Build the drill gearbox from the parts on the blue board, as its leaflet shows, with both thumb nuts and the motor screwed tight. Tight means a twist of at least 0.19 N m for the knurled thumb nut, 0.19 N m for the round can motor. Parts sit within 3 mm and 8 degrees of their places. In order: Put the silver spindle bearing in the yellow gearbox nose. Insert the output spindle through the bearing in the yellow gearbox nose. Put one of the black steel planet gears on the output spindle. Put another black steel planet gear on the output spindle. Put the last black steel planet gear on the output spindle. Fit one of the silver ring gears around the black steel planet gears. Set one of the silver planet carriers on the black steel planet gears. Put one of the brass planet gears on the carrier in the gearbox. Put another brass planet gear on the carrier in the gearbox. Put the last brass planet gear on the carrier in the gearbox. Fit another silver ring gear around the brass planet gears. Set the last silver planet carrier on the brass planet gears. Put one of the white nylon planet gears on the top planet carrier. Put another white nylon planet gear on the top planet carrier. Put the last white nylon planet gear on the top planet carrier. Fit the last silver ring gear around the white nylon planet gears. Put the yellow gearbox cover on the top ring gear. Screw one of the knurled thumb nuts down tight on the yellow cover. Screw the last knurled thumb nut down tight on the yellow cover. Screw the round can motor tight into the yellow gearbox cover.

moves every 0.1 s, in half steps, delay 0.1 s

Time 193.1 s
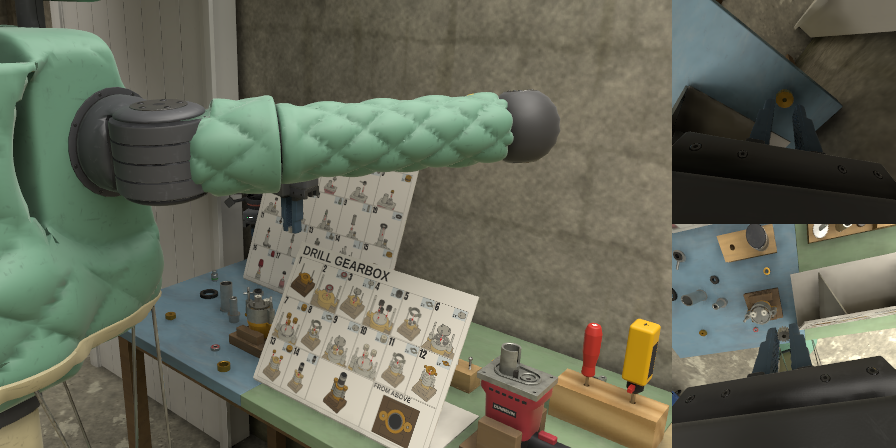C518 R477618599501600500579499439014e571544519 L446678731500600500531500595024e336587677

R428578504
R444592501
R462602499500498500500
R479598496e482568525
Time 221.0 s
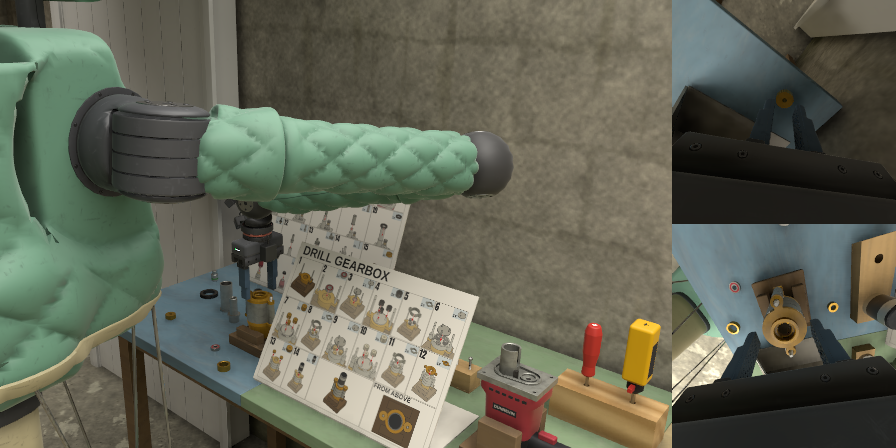C518 R460654604500600500568500574065e562565539 L446678731500600500531500595024e336587677

R425492538500484500500e451502585
R412512544500482500500
R412524544500482500500
R411528542500480500500
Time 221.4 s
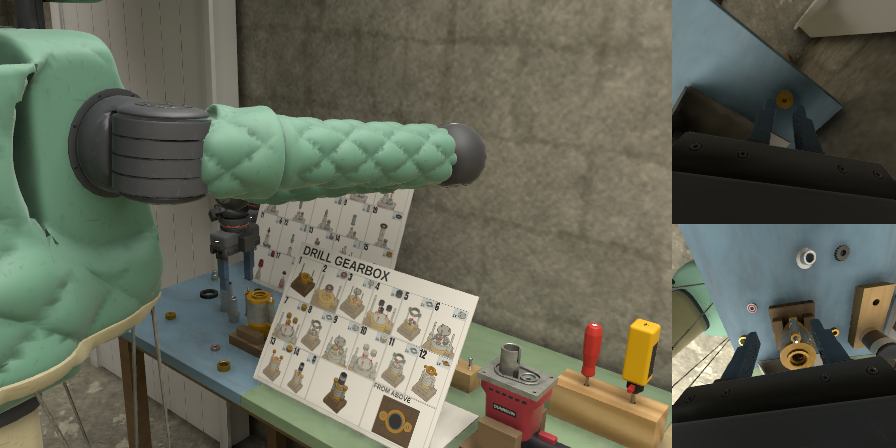C518 R445654612501600500558500581065e554564554 L446678732500600500531500595024e336588677

R414526543503480501500
R413526541503482501500e426530575
R413526541501482502500e422528572
R409528543500482500500e419526572
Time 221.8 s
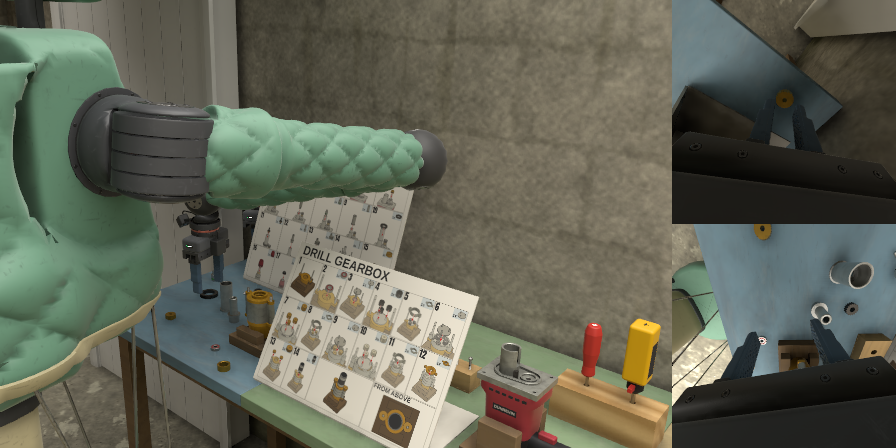C518 R427660621501600500547500588065e539570571 L446678731500600500531500595024e336587677

R410528545500482500500e418530566
R412526544503482501500e417530559
R422528537503482501500e427528549
R445534526501486502500
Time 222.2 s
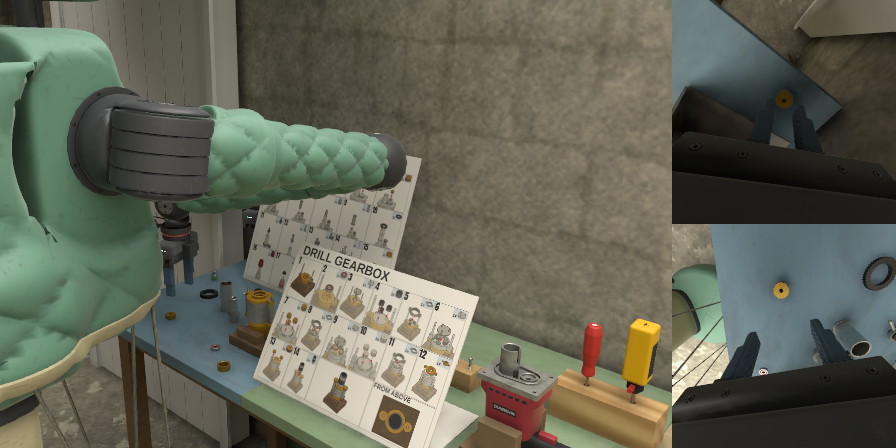C518 R408666631501600500535500594065e522575585 L446678732500600500531500595024e336587677

R467528515501490502500
hold
R499500498
hold
